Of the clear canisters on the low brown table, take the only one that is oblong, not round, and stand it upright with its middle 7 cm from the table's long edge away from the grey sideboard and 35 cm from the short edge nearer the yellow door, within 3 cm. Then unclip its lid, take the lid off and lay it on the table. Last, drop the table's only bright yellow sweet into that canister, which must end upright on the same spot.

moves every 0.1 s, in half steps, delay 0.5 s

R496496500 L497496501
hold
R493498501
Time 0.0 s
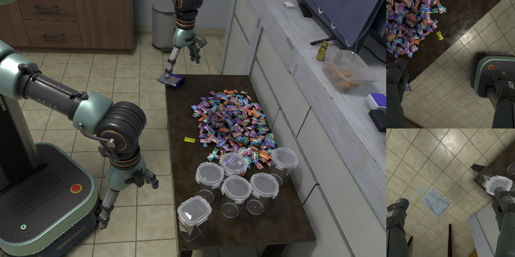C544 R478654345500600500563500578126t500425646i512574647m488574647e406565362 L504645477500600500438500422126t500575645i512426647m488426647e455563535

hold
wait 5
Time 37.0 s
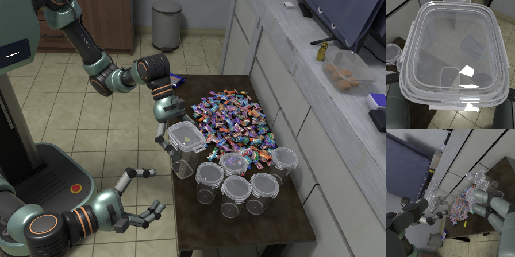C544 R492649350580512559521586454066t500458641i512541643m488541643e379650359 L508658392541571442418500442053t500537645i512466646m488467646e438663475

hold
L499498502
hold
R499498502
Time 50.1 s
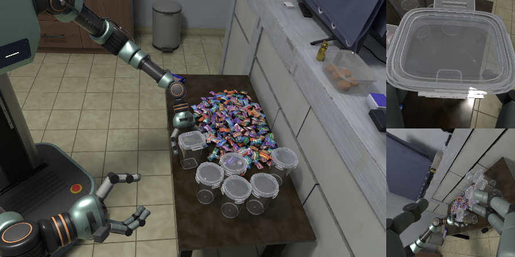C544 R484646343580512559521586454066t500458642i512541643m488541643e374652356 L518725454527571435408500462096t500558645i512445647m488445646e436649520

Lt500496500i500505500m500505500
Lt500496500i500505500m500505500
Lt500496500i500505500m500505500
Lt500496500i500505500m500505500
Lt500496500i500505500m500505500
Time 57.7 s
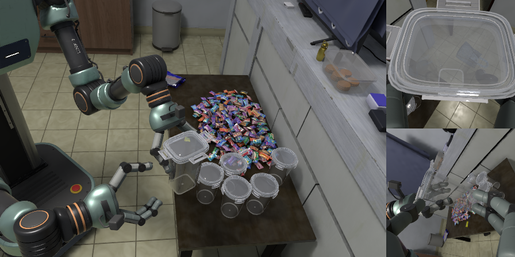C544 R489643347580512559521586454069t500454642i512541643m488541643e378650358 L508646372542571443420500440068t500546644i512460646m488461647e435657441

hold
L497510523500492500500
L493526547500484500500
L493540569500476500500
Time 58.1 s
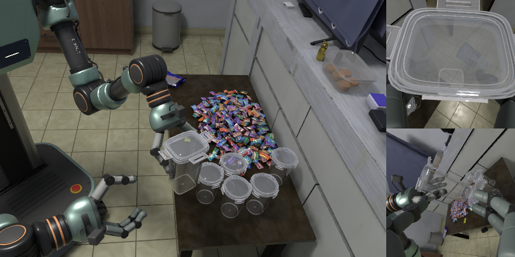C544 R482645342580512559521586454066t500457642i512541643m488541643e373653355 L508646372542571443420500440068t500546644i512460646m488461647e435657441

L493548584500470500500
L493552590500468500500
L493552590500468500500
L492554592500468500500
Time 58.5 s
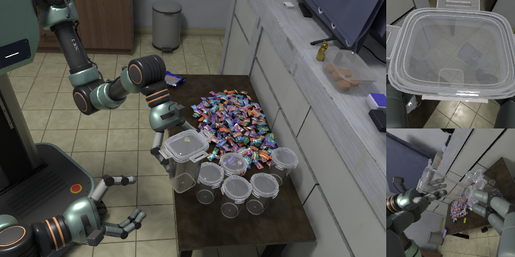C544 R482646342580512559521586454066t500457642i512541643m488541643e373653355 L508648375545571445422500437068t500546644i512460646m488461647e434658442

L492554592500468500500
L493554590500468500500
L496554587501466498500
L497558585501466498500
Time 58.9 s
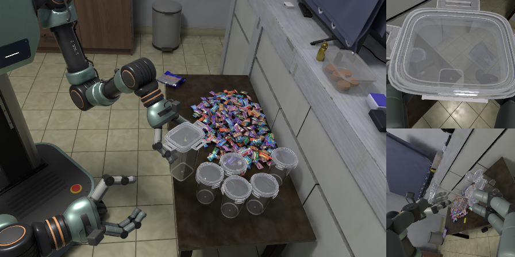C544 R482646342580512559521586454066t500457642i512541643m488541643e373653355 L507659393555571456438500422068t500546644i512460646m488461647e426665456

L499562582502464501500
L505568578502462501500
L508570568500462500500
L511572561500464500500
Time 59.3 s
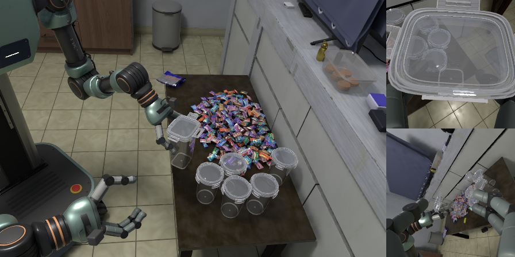C544 R482646342580512559521586454066t500457642i512541643m488541643e373653355 L506671413564571470459500409068t500546644i512460646m488461647e419669475

L515574554500464500500
L517578548500462500500
L519576543500462500500
L521574539500462500500
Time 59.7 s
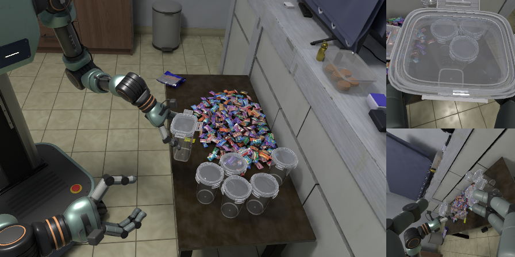C544 R482646342580512559521586454066t500457642i512541643m488541643e373653355 L507686431570571489485500401068t500546644i512460646m488461647e413669489

L519576538500464500500
L517572533500470500500
L512562524500476500500
L506548511501486498500
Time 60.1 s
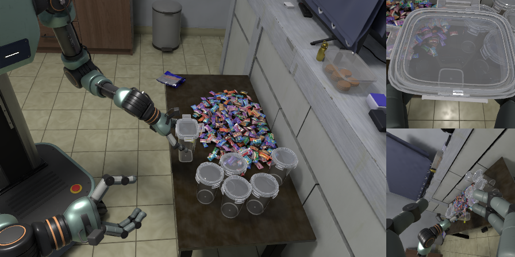C544 R482646342580512559521586454066t500457642i512541643m488541643e373653355 L511703443570571509512500401068t500546644i512460646m488461647e411669491

L500534504
L497518501500500500500
hold
hold
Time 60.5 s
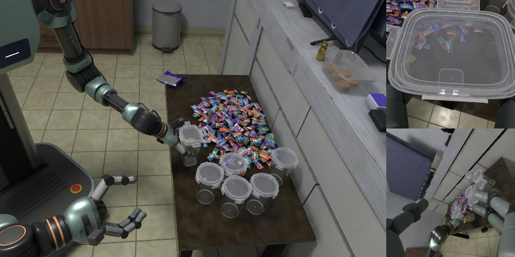C544 R482646342580512559521586454066t500457642i512541643m488541643e373653355 L515717450566571524534500406068t500546644i512460646m488461647e414669486

hold
Lt500473497i500521497m500521496
Lt500491500i500507499m500507499
Lt500501500i500499500m500499500
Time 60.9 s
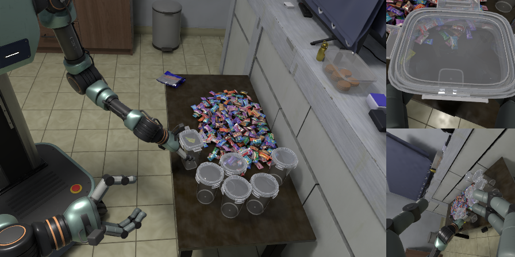C544 R482645342580512559521586454066t500457642i512541643m488541643e373653355 L516725452565570528540500408068t500546644i512460646m488461647e415670483

L500500500t500502500i500498500m500498500
Lt500502500i500497500m500497500
Lt500503500i500497500m500497500
Lt500510500i500487500m500485500
Lt500519500i500480500m500479500
Lt500512501m500482500
Lt500506500
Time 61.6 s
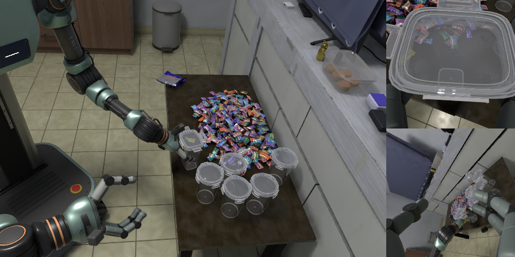C544 R482646342580512559521586454066t500457642i512541643m488541643e373653355 L516725452565571528540500408074t500549645i512458646m488459647e415670483

hold
hold
hold
hold
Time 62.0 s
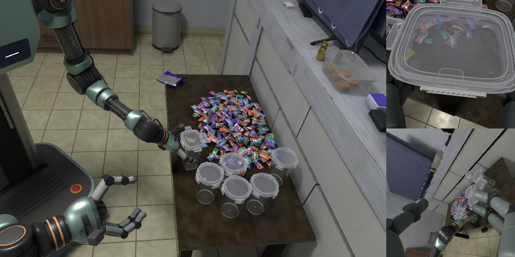C544 R482646342580512559521586454066t500457642i512541643m488541643e373653355 L516726451565571528540500408096t500559645i512446647m488446647e415670483

hold
hold
hold
hold
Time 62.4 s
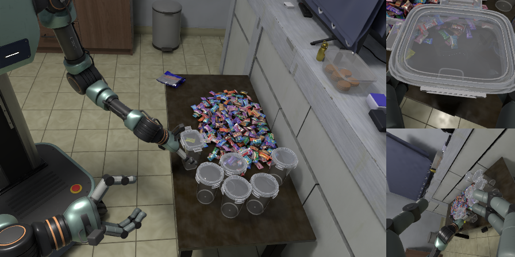C544 R482646342580512559521586454066t500457642i512541643m488541643e373653355 L516725452565571528540500408111t500565645i512437647m488437647e415670483

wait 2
L497498501500502500500
L496498500500510500500
L491500501500518500500
L487502501500528500500
L484504502500534500500
L485504505498536499500
L488502508498538499500
L490502509500538500500
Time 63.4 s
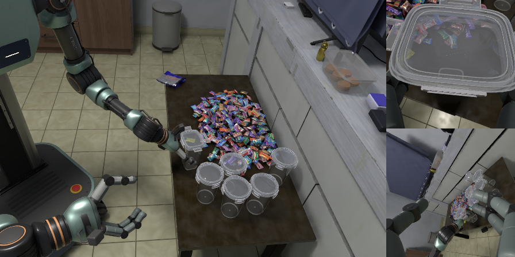C544 R482646342580512559521586454066t500457642i512541643m488541643e373653355 L515725451566571526537500407111t500565645i512437647m488437647e415670484

L492502510500540500500
L495500511500540500500
L499498513500538500500
L501498513500536500500
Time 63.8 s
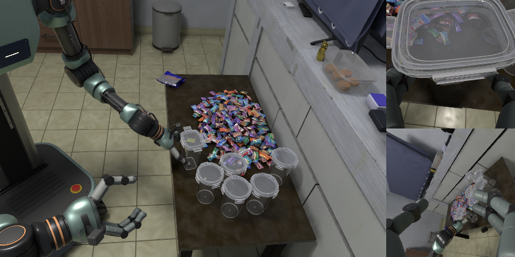C544 R482646342580512559521586454066t500457642i512541643m488541643e373653355 L513727452570571510514500401111t500565645i512436647m488437647e411668494

L502498512500538500500
L502500512500538500500
L504498512500538500500
L504498512500538500500
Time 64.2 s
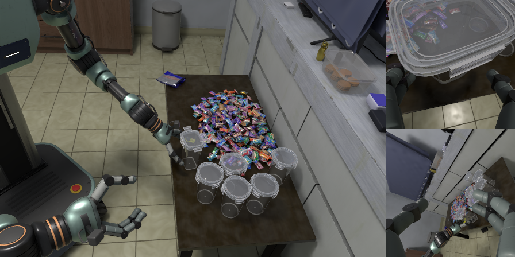C544 R482646342580512559521586454066t500457642i512541643m488541643e373653355 L511727453570571489485500401111t500565645i512436647m488437647e411663508

L505496509500538500500
L506496507500536500500
L508494506500534500500
L510494502500534500500
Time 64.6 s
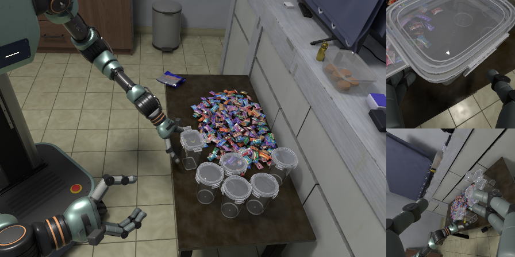C544 R482646342580512559521586454066t500457642i512541643m488541643e373653355 L512727455564571471458500409111t500565645i512436647m488437647e416657518

L511492500500538500500
L510490496498538499500
L512488492498538499500
L510490491500532500500
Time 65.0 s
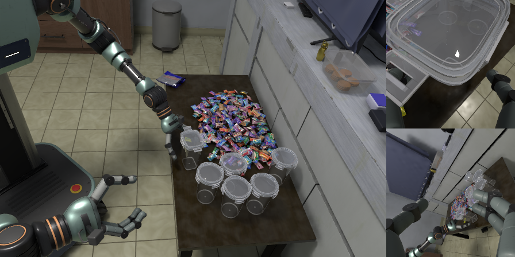C544 R482646342580512559521586454066t500457642i512541643m488541643e373653355 L513727457554571454435500424111t500565645i512436647m488437647e423650525

L509490493500524500500
L504492495500514500500
hold
hold
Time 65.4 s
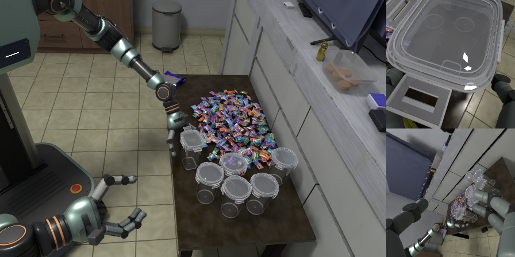C544 R482646342580512559521586454066t500457642i512541643m488541643e373653355 L515726457540571442417500444111t500565645i512436647m488437647e430648525

Lt500497500i500502500m500500499
Lt500493500i500505500m500504499
Li500505500m500504500
Li500505500m500505500
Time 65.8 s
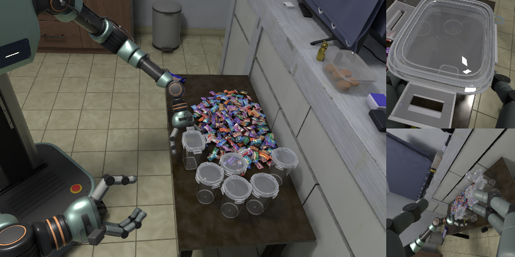C544 R482646342580512559521586454066t500457642i512541643m488541643e373653355 L517725455528571435408500460111t500565645i512436647m488437647e435648521

Li500505500m500506500
Li500505500
Lt500498500i500505500m500505500
Lt500497500i500505500m500506500
Lt500497500i500505500m500506500
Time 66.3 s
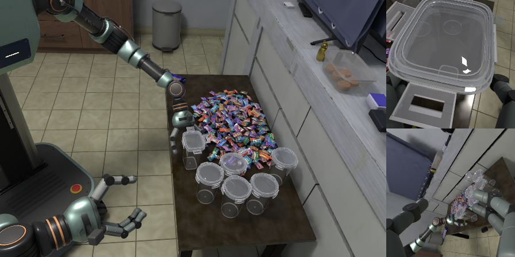C544 R482646342580512559521586454066t500457642i512541643m488541643e373653355 L517725455528571435408500461102t500559645i512440647m488440646e435648521

Lt500496500i500506500m500506500
Lt500496500i500506500m500506500
Lt500496500i500505500m500506500
Lt500496500i500505500m500506500
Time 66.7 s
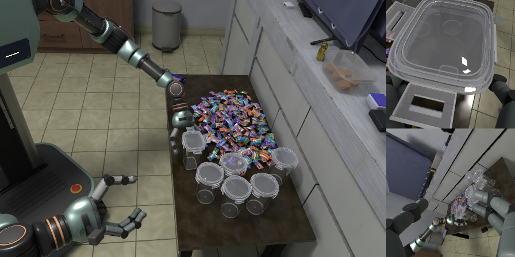C544 R482646342580512559521586454066t500457642i512541643m488541643e373653355 L517725455528571435408500461095t500558645i512446646m488445646e435648521

Lt500496500i500505500m500505500
Lt500496500i500505500m500505500
Lt500496500i500505500m500505500
Lt500496500i500505500m500505500
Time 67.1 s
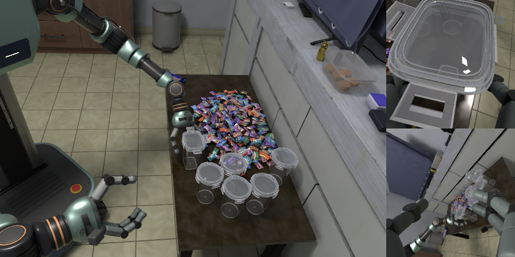C544 R482646342580512559521586454066t500457642i512541643m488541643e373653355 L517725455528571435408500461084t500553645i512452646m488452646e435648521

Lt500495500i500505500m500505500
Lt500495500i500505500m500505500
Lt500495500i500505500m500505500
Lt500495500i500505500m500505500
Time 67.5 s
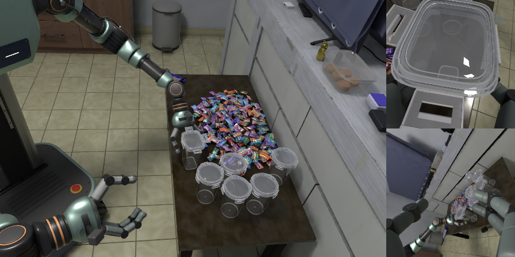C544 R482646342580512559521586454066t500457642i512541643m488541643e373653355 L517725455528571435408500461074t500549645i512458646m488459646e435648521

Lt500499500i500505500m500505500
Lt500492499i500505499m500505499
Lt500478496i500514497m500514497
Lt500466491i500523494m500522494
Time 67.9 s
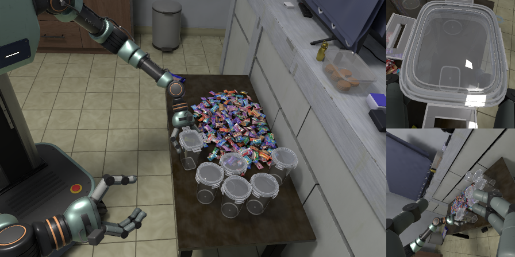C544 R482646342580512559521586454066t500457642i512541643m488541643e373653355 L517725455528571435408500461063t500543645i512463646m488464646e435648521

Lt500466490i500524493m500524493
Lt500466490i500527493m500527493
Lm500527492
hold
hold
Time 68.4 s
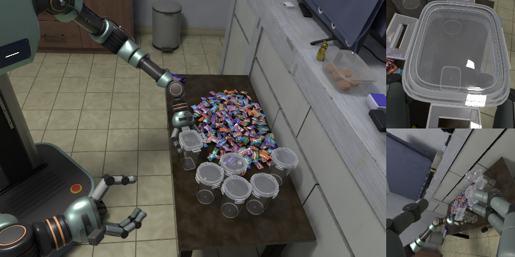C544 R482646342580512559521586454066t500457642i512541643m488541643e373653355 L517725455528571435408500461055t500539645i512467646m488467646e435648521

R499498502 L498478499
R501500503 L497454497
R504500506 L490428483500498500500
R506500507 L480412464500494500500
R507500505 L473406450500490500500
R507500505 L472402443498490499500
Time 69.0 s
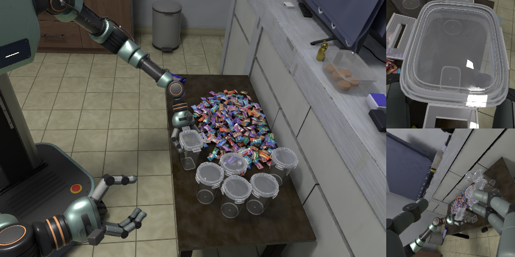C544 R482646342580512559521586454066t500457642i512541643m488541643e373653355 L517725455528571435408500460053t500538645i512467646m488468646e435648521

R508500508 L473406441498490499500
R509502510 L475406435498490499500
R511502511 L477412430499490502500
R511502511 L483416426499490502500
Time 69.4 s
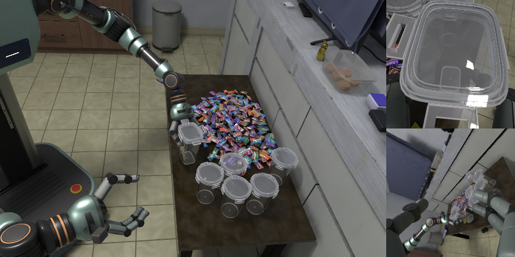C544 R484646343580512559521586454066t500457642i512541643m488541643e374653355 L515709450530571436409500458053t500538645i512467646m488468646e437639529

R511502511 L489424422498490499500
R511502511 L492428414498492499500
R511502511 L495434409500492500500
R511502511 L497438403500492500500
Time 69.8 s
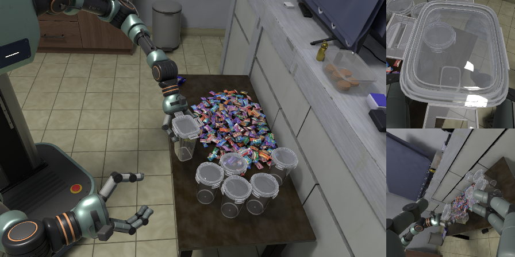C544 R486647345580512559521586454066t500457642i512541643m488541643e375652356 L509689437535571438413501451053t500538645i512467646m488468646e442628535

R510502508 L499442402500492500500
R510500508 L499442404500492500500
R508500508 L499442404500494500500
R505500509 L499444404500494500500
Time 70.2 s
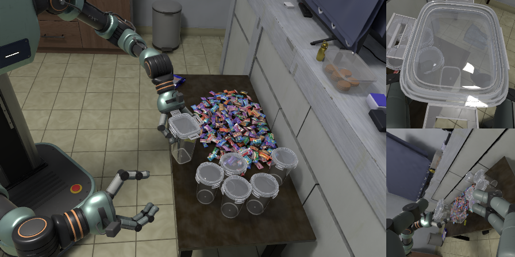C544 R489648348580512559521586454066t500457642i512541643m488541643e377651358 L507674419539570440416500446053t500538645i512467646m488468646e442643523

R505500509 L497442403500492500500
R504500506 L498442406500492500500
R503498503 L497452423500494500500
R502498505 L499462441
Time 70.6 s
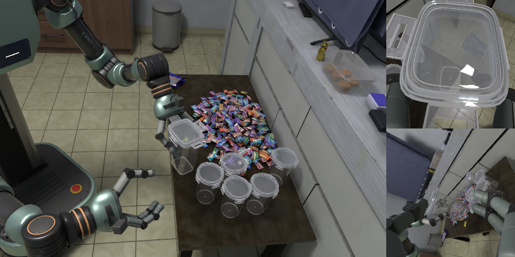C544 R492648349580512559521586454066t500457642i512541643m488541643e379650359 L507661399542570443420500441053t500538645i512467646m488468646e438663486

R502498505 L499478467
L498488488499498497500
L498498499
hold
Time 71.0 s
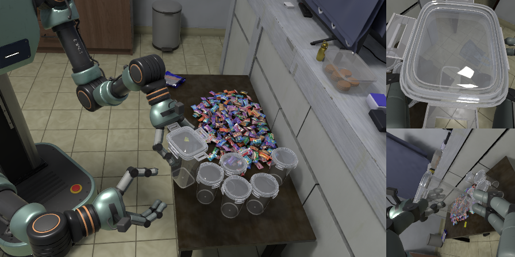C544 R493649351580512559521586454066t500457642i512541643m488541643e380650360 L507650378545571445423500437053t500538645i512467646m488468646e434661451

hold
hold
R511498509
R526498520
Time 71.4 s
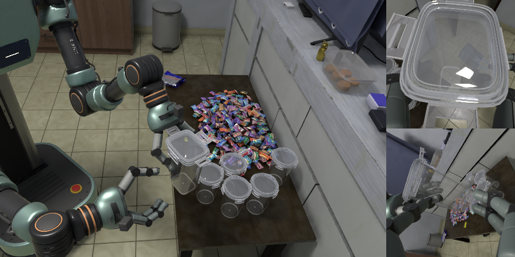C544 R494649351580512559521586454066t500457642i512541643m488541643e380649360 L507646372546570446424500435053t500538645i512467646m488468646e432657439

R535496525
R533496525
R526498522
R519496517
R508490508
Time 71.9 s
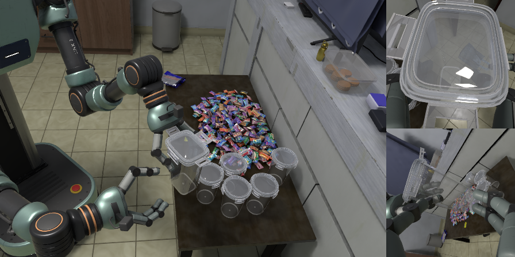C544 R494649351580512559521586454066t500457642i512541643m488541643e381649360 L507646372546570446424500435053t500538645i512467646m488468646e432657439

R501482503
R499480502
R499480502
R499480502
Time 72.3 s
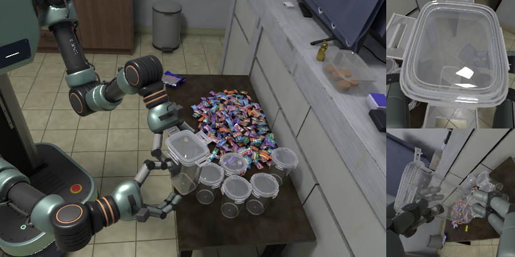C544 R502649357580512559521586454066t500457642i512541643m488541643e386645362 L507646372546570446424500435053t500538645i512467646m488468646e432657439

R497478501
R496478500t500496501 L497500501502500501500
R493480497t500494501
R490482494t500492501
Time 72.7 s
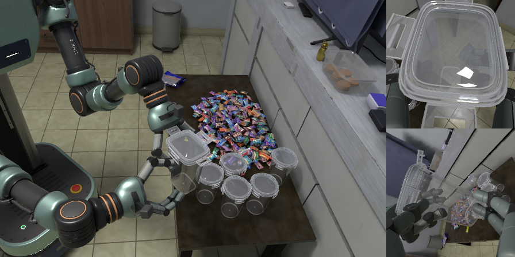C544 R503647357580512559521586454064t500459641i512541643m488541643e387644362 L508646372546570446424500435053t500537645i512467647m488467646e432657439

R489484491t500490501
R487484490t500488501
R488484488t500487500
R486484488t500486500
